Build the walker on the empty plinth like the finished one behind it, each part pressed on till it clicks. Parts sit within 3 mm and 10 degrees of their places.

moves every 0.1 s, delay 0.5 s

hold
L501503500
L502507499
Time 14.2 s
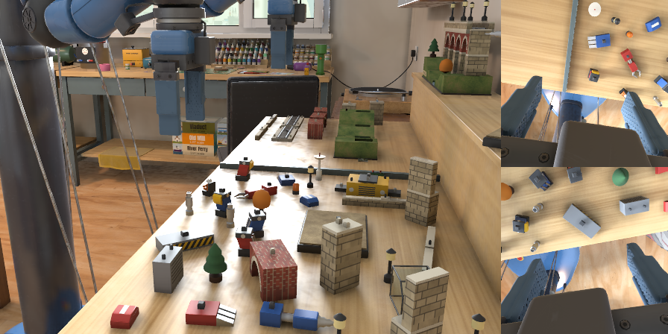C517 R476538422500600500478500402094e415501470 L517525512500600500478500402094e458492559

L502507499
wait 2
R499500501
R497501505 L499500505499502498500
R493503510500499500460 L499500513498505497500
R487509518500498500460 L497499525498510496500
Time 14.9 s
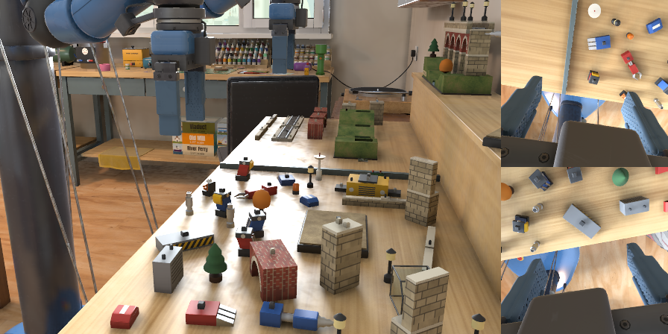C517 R476538422500600500478500402094e415501470 L518527511500600500478500402094e458492559

R482517527500497500460 L496499536498514496460
R477525535500497500500 L494500545499517496460
R474531540500497500500 L494500550500518495460
R472534541500496500464 L494500552501519495500
R472534540500496500500 L494500551502519496500
R476531535500497500500 L494500551503519497461
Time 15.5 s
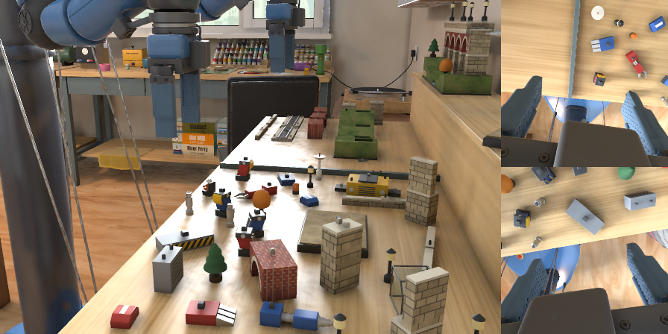C517 R472542428500600500480500402094e408503476 L517527519505600497467499406094e452496567

R480526529500497500500 L494501551504520497500
R486518520 L493507551505520499500
R492511512 L493514552506519502500
R496505506501499500500 L493523553505519504500
L492532553504520505500
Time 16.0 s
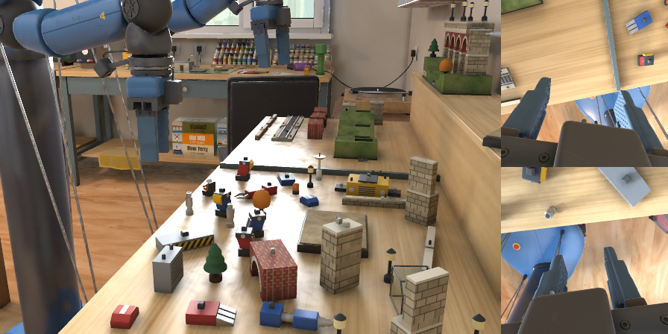C517 R457559450500600500486500401044e386502489 L514527547511599494436503423061e439502581

R500499500500500500500 L492537552504520505500
L492539551503519505500
R500500500 L492536547502518504500
L493531541501515503500
L496523529501511502500
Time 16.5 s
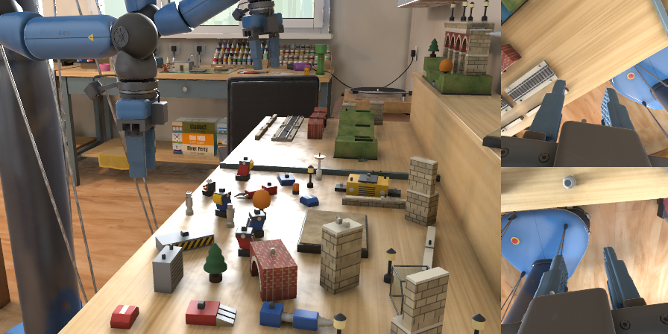C517 R452567457500600500489500401044e380501491 L510535576508600498412506453044e430503587

L498514517501507501500
L500506508
hold
L500500500
hold
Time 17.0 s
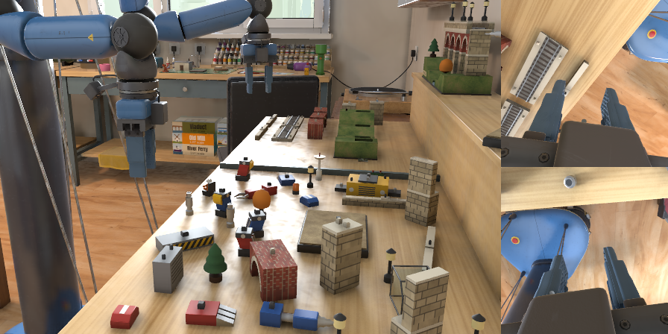C517 R452567458500600500489500401044e380501491 L506554601500600499401500484044e428503588

hold
B503496500
B508488500
B514478501
B520470501
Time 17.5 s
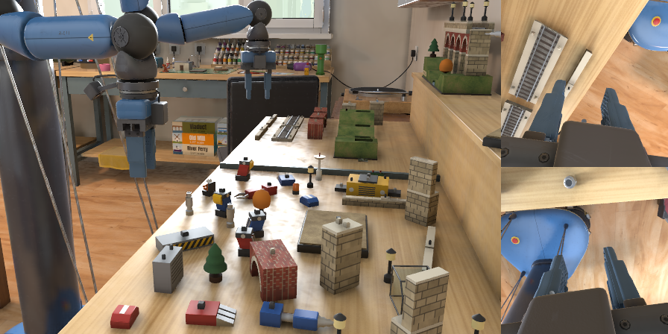C517 R452567457500600500489500401044e380501491 L506556604500600500401500488044e428503588

B525463501
B529456501
B532451501
B535449501
B536447502
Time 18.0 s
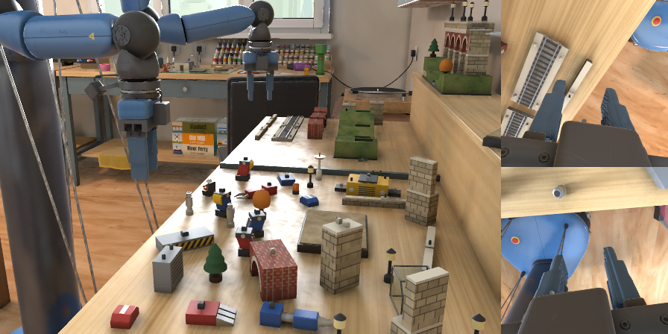C517 R456566449500600499489499401044e384501482 L509556596500600499401500488044e431503579

B536446502
B536446502
B535448501
B533451501
B529456501
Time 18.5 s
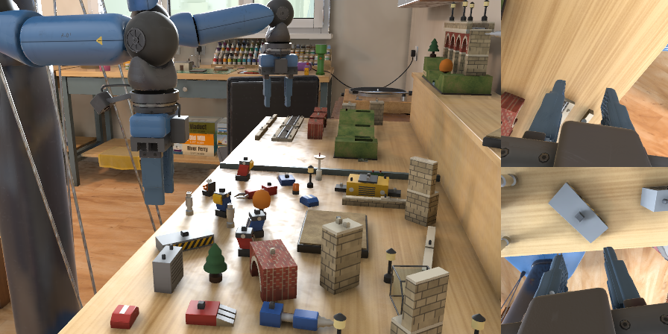C517 R468567418500600500490500401044e396501451 L521556565500600500401500487044e443503548

B525462501
B521469501
B516477501
B510485501
B504493500
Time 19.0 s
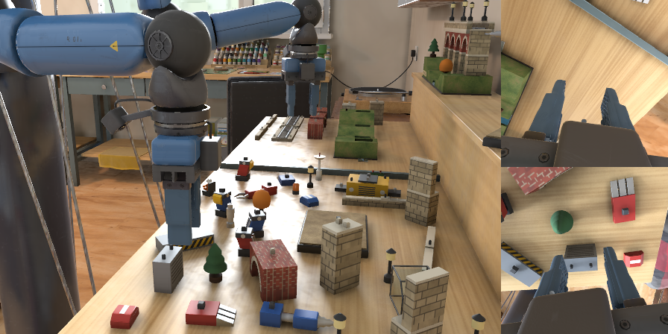C517 R482567384500600500490500400044e408501420 L534556531500600500401500487044e455503517

hold
hold
hold
hold
hold
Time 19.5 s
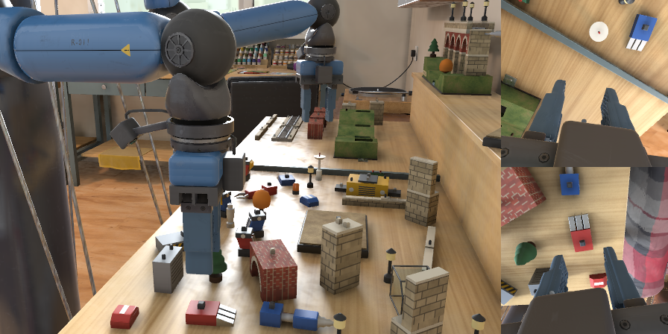C517 R487567373500600500491500400044e414501407 L538556520500600500401500487044e460503504

L496500492
L489500485
L479505475
L471511466
L469522462500501500500
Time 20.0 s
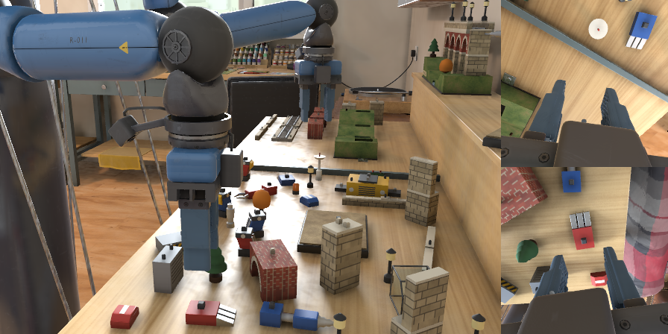C517 R486567374500600500491500400044e413501407 L537556521500600500401500487044e460503505

L472532464
L481536475
L490535486
L496527494
L499516499
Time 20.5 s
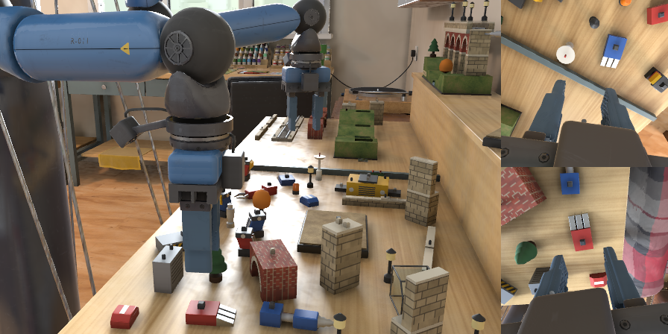C517 R486567374500600500491500400044e414501407 L526562506500600500401500487044e446503503

L500507500
hold
hold
hold
hold
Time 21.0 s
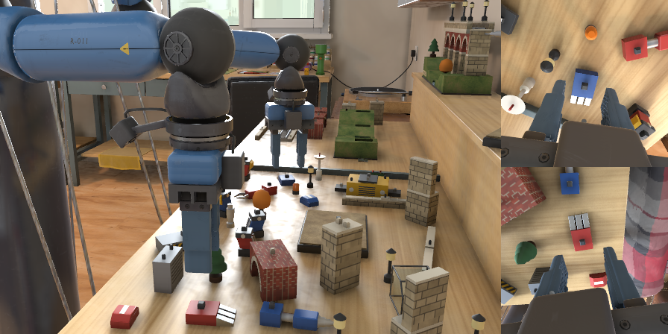C517 R486567374500600500491500400044e414501407 L520578499499600500401500487044e442502505

hold
L500500501
hold
L500500501
hold
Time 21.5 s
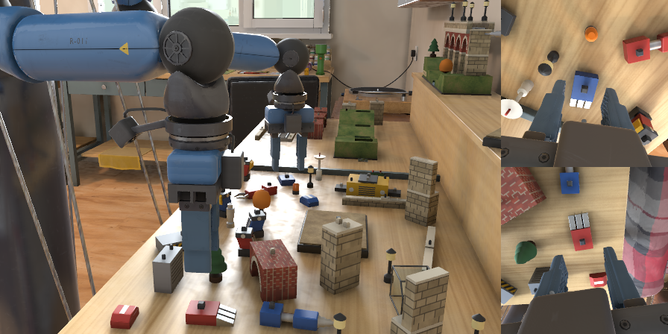C517 R486567374500600500491500400044e414501407 L520578499500600500401500487044e442502505

hold
L499505500
L498511501
L499511501
L500509500
L500508500
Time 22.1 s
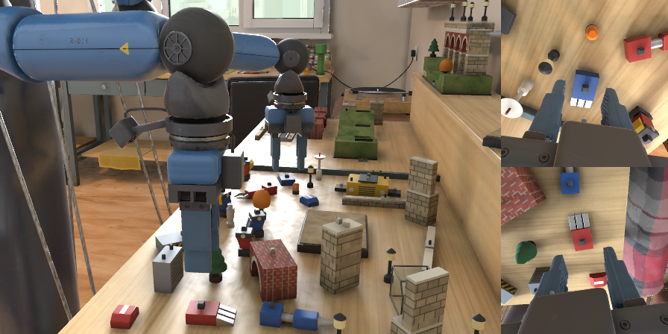C517 R486567374500600500491500400044e414501407 L520578499500600500401500487044e442502505

L500508500
L500504500500500499500
L500501500
hold
L500500500500500500460
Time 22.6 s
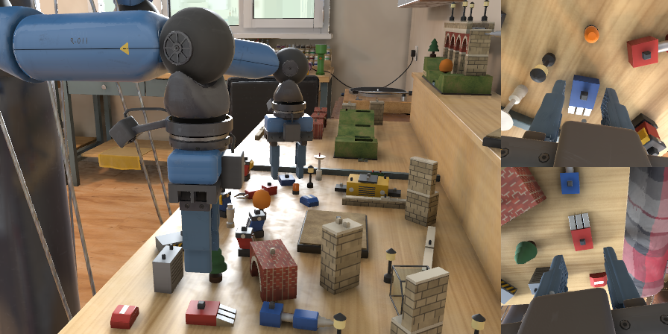C517 R486567374500600500491500400044e414501407 L520584499499600500401499487044e443503504

L500500500500500500460
L500500500500500500460
L500499500500500500460
hold
hold
hold
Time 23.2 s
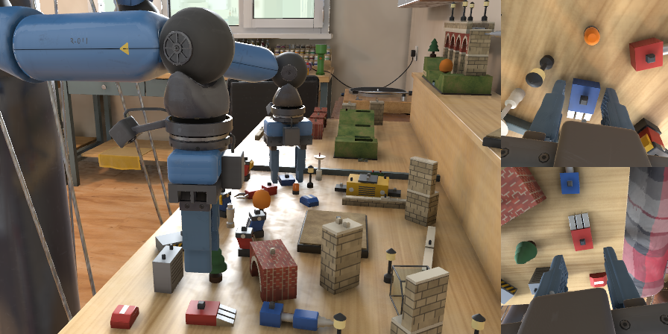C517 R486567374500600500491500400044e414501407 L520585499500600500401500487044e443503504

hold
hold
L500500500
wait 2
L500491500
L500480498
L501468492500497500500
L503460483500492500500
L507467468500484501500
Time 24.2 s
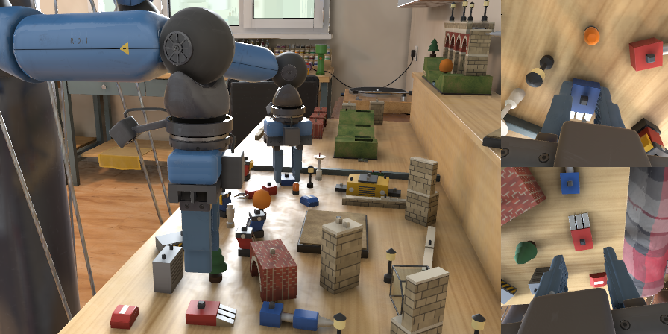C517 R486567374500600500491500400044e414501407 L520585499500600500401500487029e443503504

L510480453500477501500
L512491444500474500500
L513498441499472500500
L513500439499471500500
L513500439499471500500
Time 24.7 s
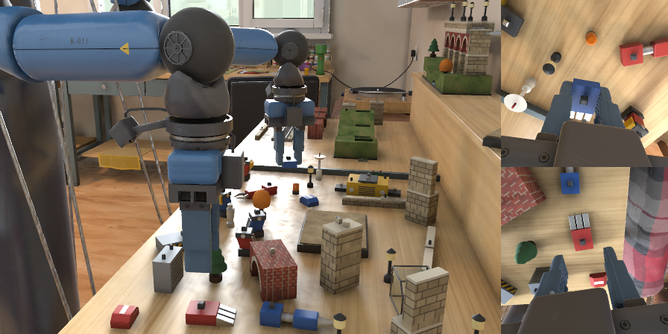C517 R486567374500600500491500400044e414501407 L521570494501600500402501478029e443503506

L512500439499471500500
L512500439499471500500
L513502440499471500500
L512506444499473500500
L509516456499479500500
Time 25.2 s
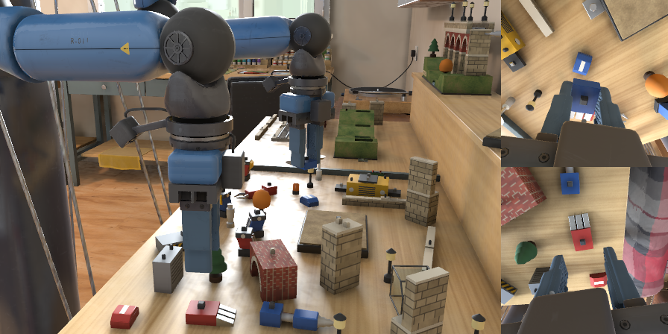C517 R486567374500600500491500400044e414501407 L528567459500600501429501429029e460503501

L506524470500485500500
L503523484500492500500
L501516495
L500508500
L500503501
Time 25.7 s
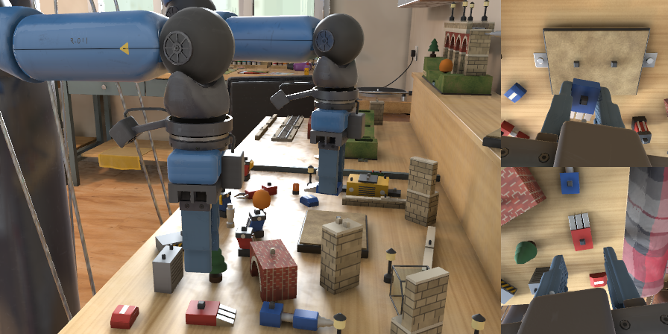C517 R486567374500600500491500400044e414501407 L534570429500600501471501404029e477499484

hold
hold
L500500499499499500500
L500501499
L500503500
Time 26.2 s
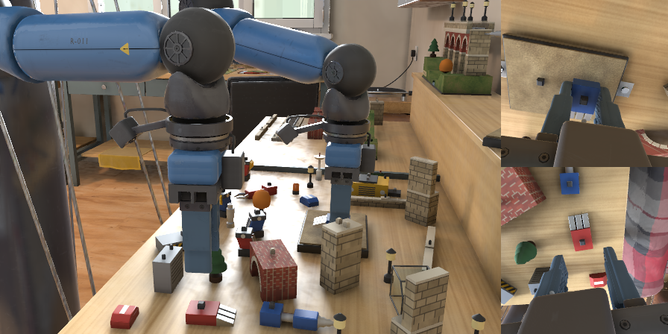C517 R486567374500600500491500400044e414501407 L534578425500600501478501402029e480496479

L500505500
L500506500
L500506500
L499504500500500500500
L499501500
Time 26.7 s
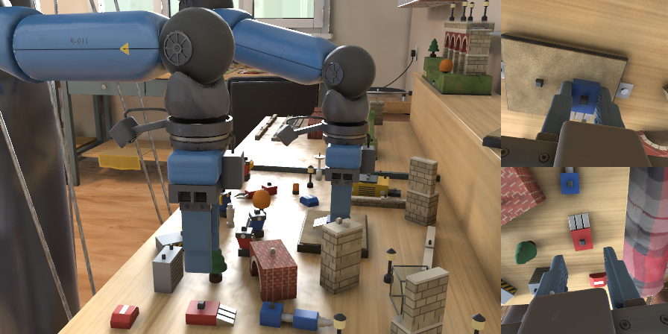C517 R486567374500600500491500400044e414501407 L535578425500600500479500402029e480496479

hold
hold
L499505500
L499508500
L499512500
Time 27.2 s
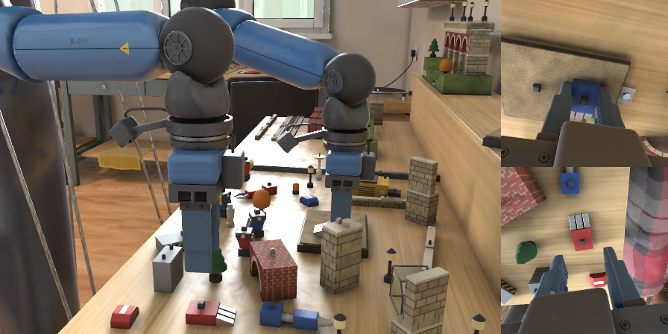C517 R486567374500600500491500400044e414501407 L535581425500600500479500402029e481496478

L499515500
L499516501
hold
hold
L498509500
L499503500
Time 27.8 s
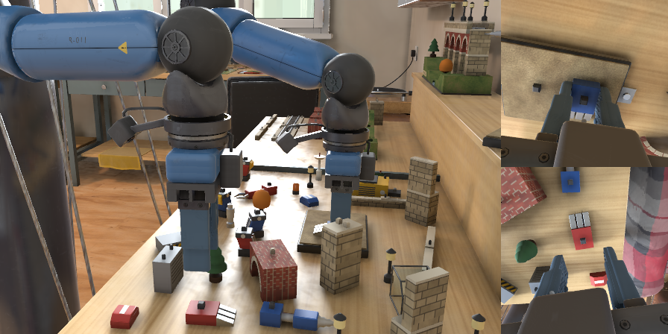C517 R486566375500600500491500400044e414501407 L535581425500600500479500402029e482495477

L499499500
L499497500
hold
hold
hold
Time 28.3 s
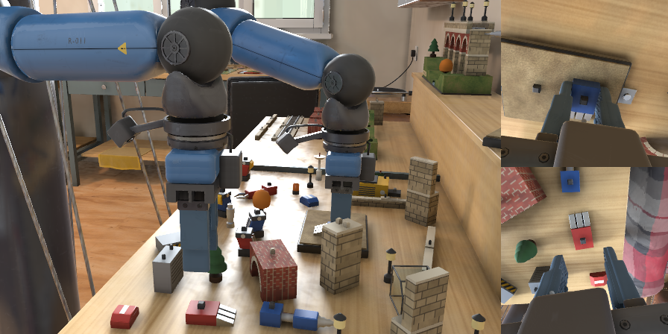C517 R486567374500600500491500400044e414501407 L535581425500600500479500402029e481496478

hold
L499497500500500500510
L499497500500500500508
hold
hold
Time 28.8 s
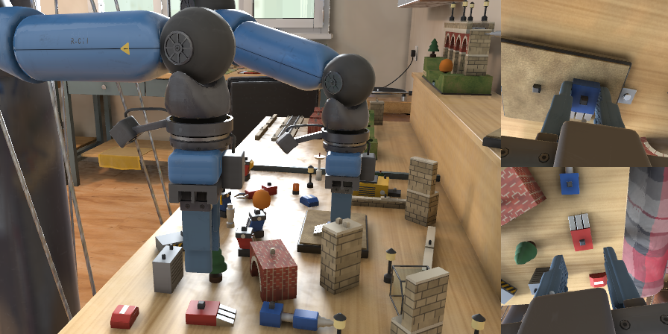C517 R486567374500600500491500400044e414501407 L535581425500600500479500402029e481496478

hold
hold
hold
hold
hold
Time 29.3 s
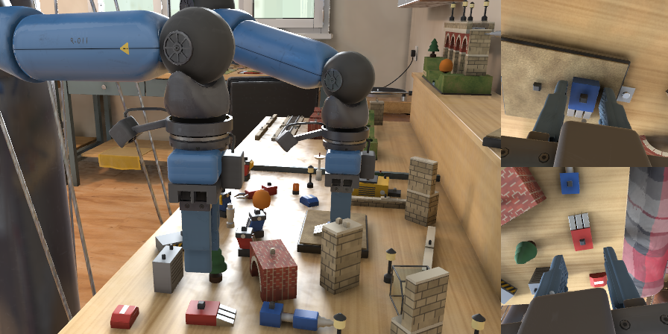C517 R486567374500600500491500400044e414501407 L534580425500600500479500402039e481496479

hold
R498505501500501500500 L499490500
R497511501 L499480501
R498519501 L496471509
R499524500 L490468520500501502500
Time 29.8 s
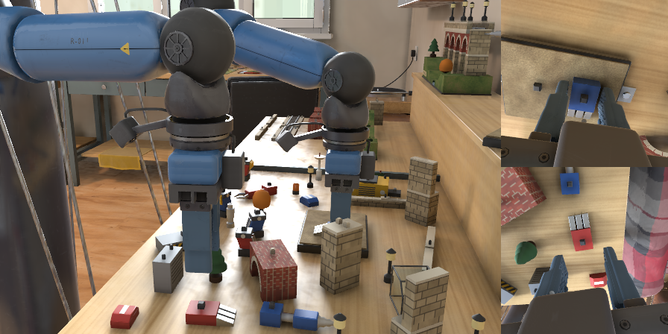C517 R486567374500600500491500400044e414501407 L535580425500600500479500402037e481496479

R500520500 L483477535501501503500
R500513501 L478490547501502504500
R500506501 L475497554501502504500
L473499557501502504500
L473501557502502504500
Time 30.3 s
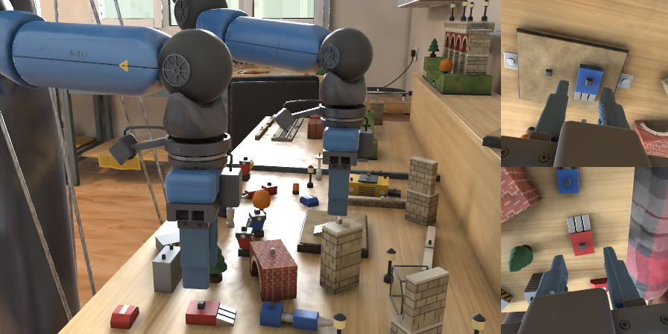C517 R485575374500600500490500401044e414501407 L532569429499600500479500402037e476499484

L473501556502502504500
L473500556502502505500
L473501557502502505500
L473501557502502504500
L473501556502502504500
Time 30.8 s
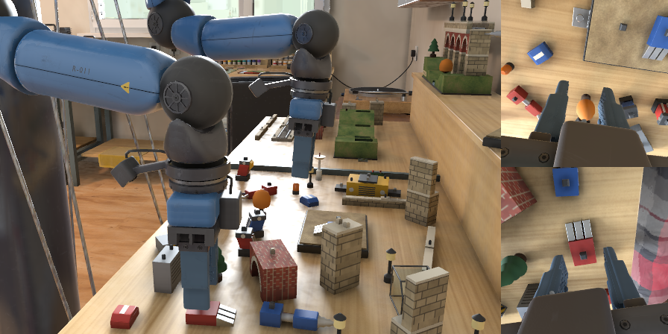C517 R485578375500600500490500401044e414501407 L518566461492600502475500403037e458503502

L474502554502502504500
L477504549502501504500
L483508536502501503500
L490511522
L495508511
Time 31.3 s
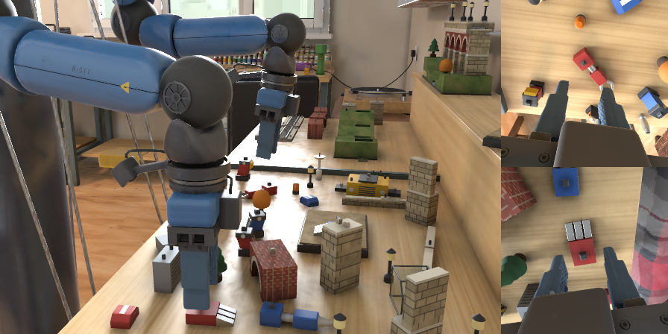C517 R485578375500600500490500401044e414501407 L505566489484599504471499404037e437501509

hold
hold
hold
hold
hold
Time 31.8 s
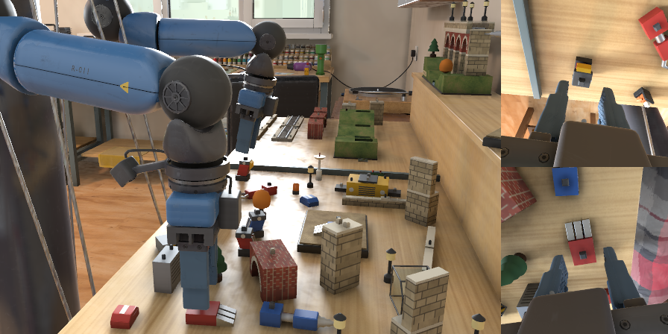C517 R485578374500600500490500401044e414501407 L497569506480598506470500405037e429500504

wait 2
R499505502
R499511502
R499511501
R500508500
R500508500
R500508500
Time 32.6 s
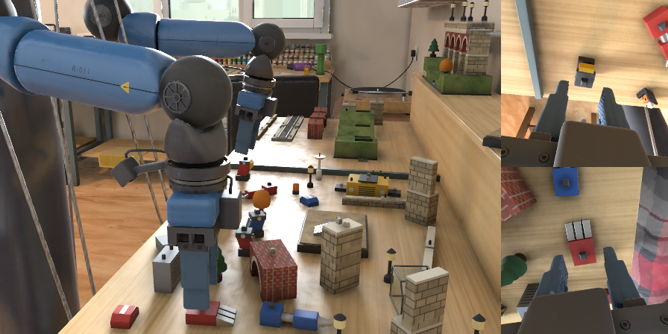C517 R485579375500600500490500401044e414501406 L497569506480598506470500405037e429500504

hold
hold
R500500501500501500460
R499500501501501500460
R500500500500500500460
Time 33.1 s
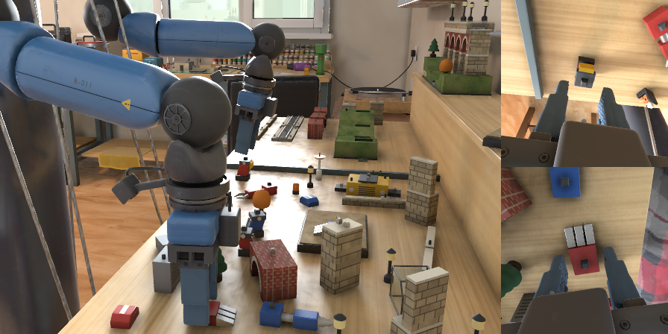C517 R485584375500600500490500401044e416501406 L497569506480598506470500405037e429500504

hold
R500500500500500500460
hold
hold
hold
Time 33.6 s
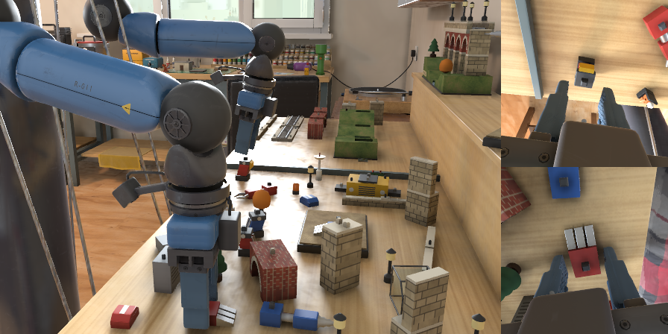C517 R485585375500600500489500401040e416501406 L497569506480598506470500405037e429500504

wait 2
R500491500
R500480501500499500500
R504467504500494500500
R508460509500487500500
R515467518500475500500
R521480526501464500500
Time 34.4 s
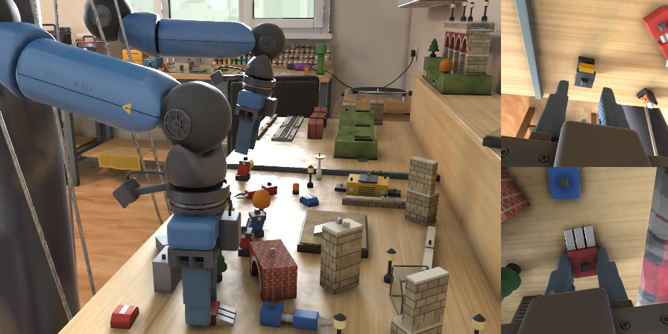C517 R485584375500600500489500401029e415501406 L497569506480598506470500405037e429500504

R526491531501458501500
R528498533500455500500
R528500533500454500500
R527500533501454500500
R527500534501454500500
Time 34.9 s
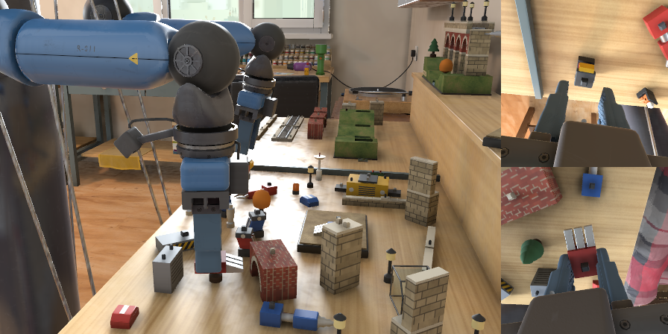C517 R490568381500600500518500402029e414501403 L497569506480598506470500405037e429500504

R527500534501454500500
R528500533500454500500
R528500533500454500500
R527499534501454500500
R527499533501454500500
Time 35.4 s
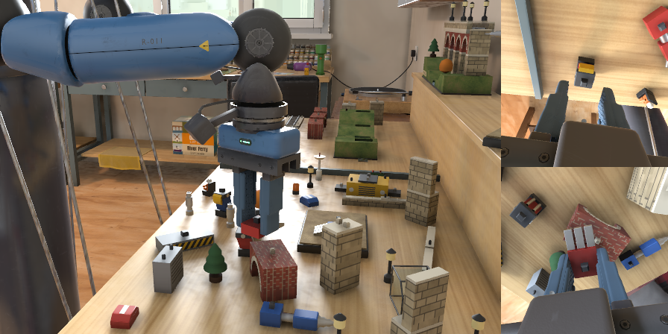C517 R505566399499600500587500450029e427503398 L497569506480598506470500405037e429500504

R527500533500454500500
R527500533500454500500
R526502532501455500500
R525506530501458500500
R519515524500467500500
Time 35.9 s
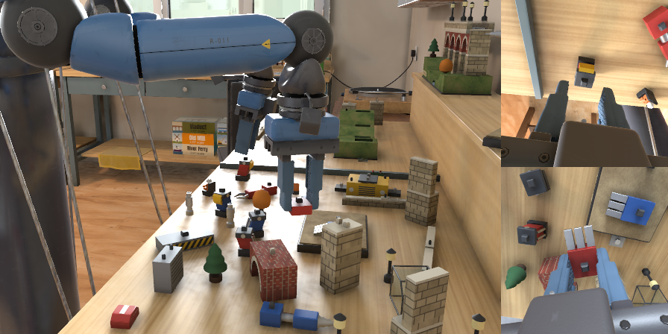C517 R520566418500600500593501536029e445503401 L497569506480598506470500405037e429500504

R513523516500478500500
R507522508501488499500
R502516502501496499500
R499508500
hold
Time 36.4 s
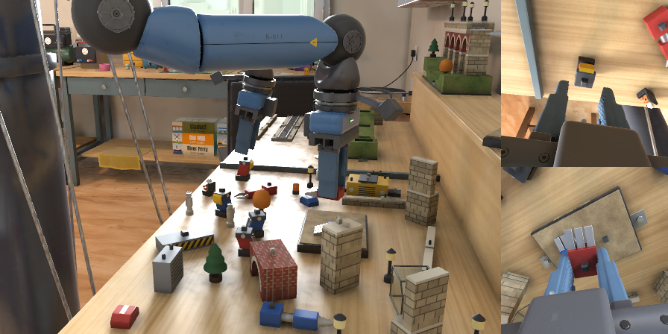C517 R535569435500600499536501593029e462498409 L497569506480598506470500405037e429500504

hold
R500501500
R501502500
R501504500
R501506500
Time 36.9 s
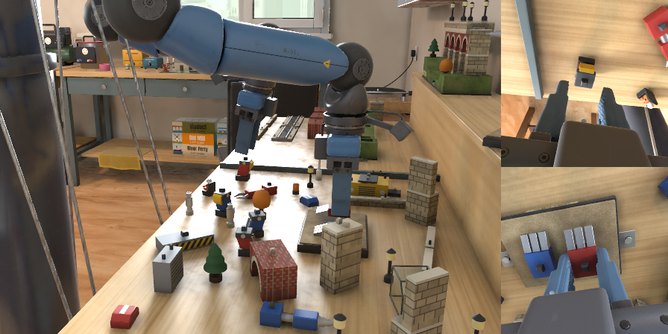C517 R537578438500600500521500598029e466497411 L497569506480598506470500405037e429500504

R500506500
R500505500
R500503500
hold
hold
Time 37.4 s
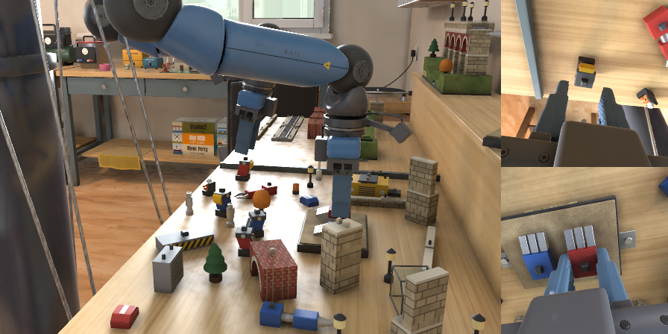C517 R538579439500600500521500598029e467496411 L497569506480598506470500405037e429500504

R499505500
R499509500
R499513500
R499515500
R499515499
